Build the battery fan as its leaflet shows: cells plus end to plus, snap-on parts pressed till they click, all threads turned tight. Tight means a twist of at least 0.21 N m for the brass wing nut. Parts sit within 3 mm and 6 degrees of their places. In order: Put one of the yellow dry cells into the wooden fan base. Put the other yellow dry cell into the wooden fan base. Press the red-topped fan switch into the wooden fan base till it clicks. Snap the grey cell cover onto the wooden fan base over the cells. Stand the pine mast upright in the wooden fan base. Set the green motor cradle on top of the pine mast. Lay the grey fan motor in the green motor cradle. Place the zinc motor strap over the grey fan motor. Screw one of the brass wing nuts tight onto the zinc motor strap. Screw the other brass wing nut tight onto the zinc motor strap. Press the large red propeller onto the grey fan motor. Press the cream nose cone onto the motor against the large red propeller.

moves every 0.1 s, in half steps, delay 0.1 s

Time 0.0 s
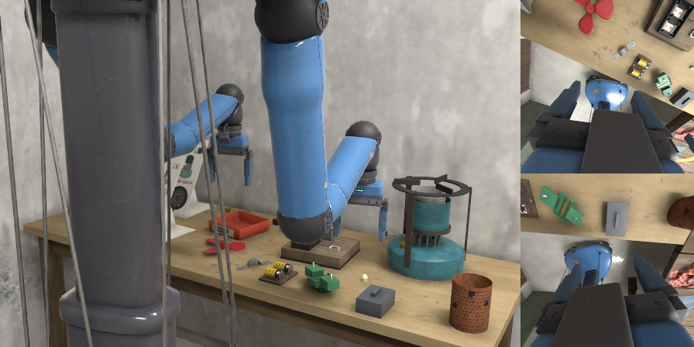C513 R556614576500600500595500470094e519581510 L478600645500600500595500470094e438561578

hold
L509514495503502498500
L523540491510504497478
L536566483517506494500
L548586475523510491500
L556596468523514491500
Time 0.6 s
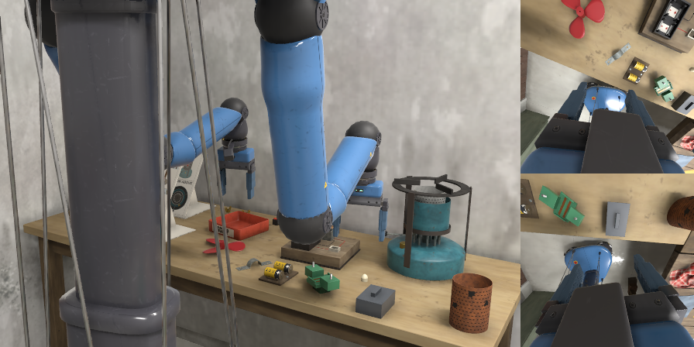C513 R556614576500600500595500470094e519581510 L486614641505599511594500465072e437566570

L559598462523516491500
L559598455520516490500
L557596451518518491500
L552586454515516493500
L544572457510514494500
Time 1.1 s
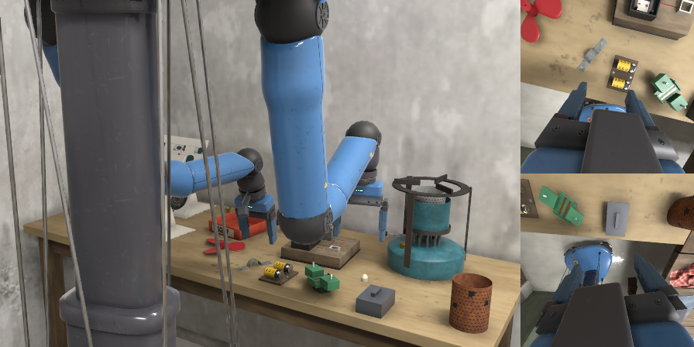C513 R556614576500600500595500470094e519581510 L502640629514595527587500451072e437572557

L531550467507512496500
L517530478503508498500
L508512490
L502504496501502497500
hold
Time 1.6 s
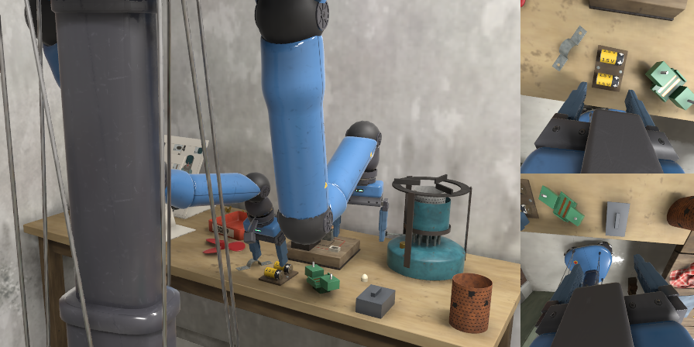C513 R556614576500600500595500470094e519581510 L507648624519594529584500446072e438573555

L500500500500500500500
L500498500
hold
hold
L501502502
L504518507
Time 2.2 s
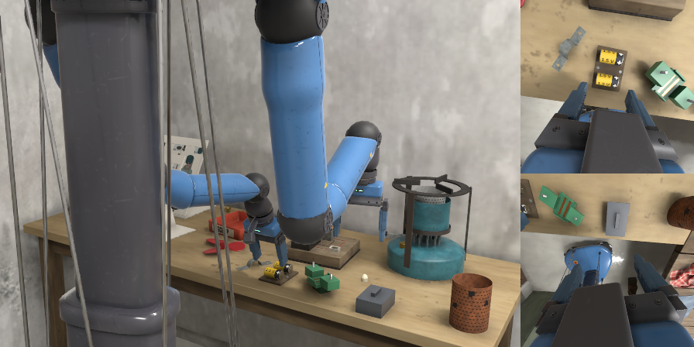C513 R556614576500600500595500470094e519581510 L507648624519594529584500446072e438573555

L507532512
L508534514
L507530512
L504522507
L502514503
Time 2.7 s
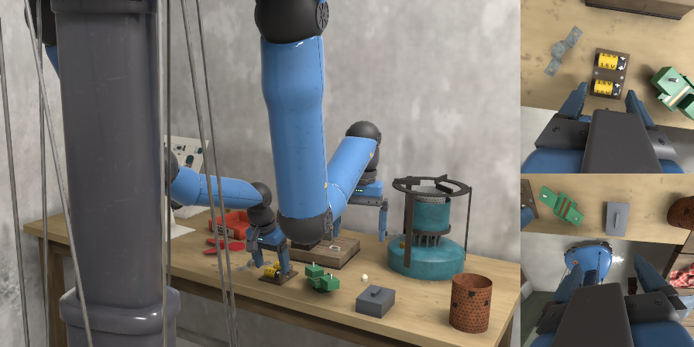C513 R556614576500600500595500470094e519581510 L508656627519594529584500446072e444568561

R499498498
hold
L500498500500500500467
hold
hold
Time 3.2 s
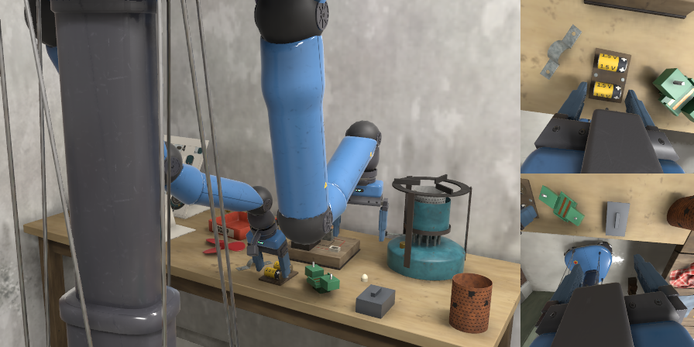C513 R556614576500600500595500470094e519581510 L509657627519594529584500446072e445567562

hold
hold
hold
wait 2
L497474499
L488448500500498500500
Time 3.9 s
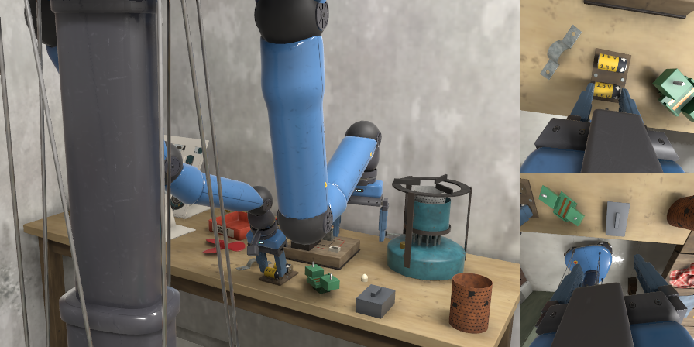C513 R556614576500600500595500470094e519581510 L509657627518594529584500446048e443568561

L454448502501490497500
L416460504501482497500
L388474500496478498500
L374482497493474500500
L369486493492472502500
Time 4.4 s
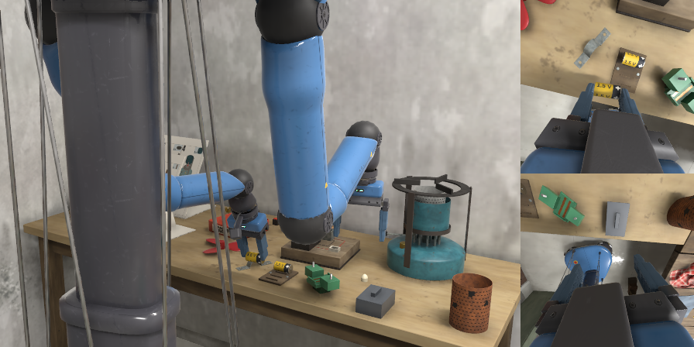C513 R556614576500600500595500470094e519581510 L489645628517594530591497458048e426578549

L372486489492470502500
L371488485490468503500
L372488482488468503500
L372488478486466504500
L369488474486464504500
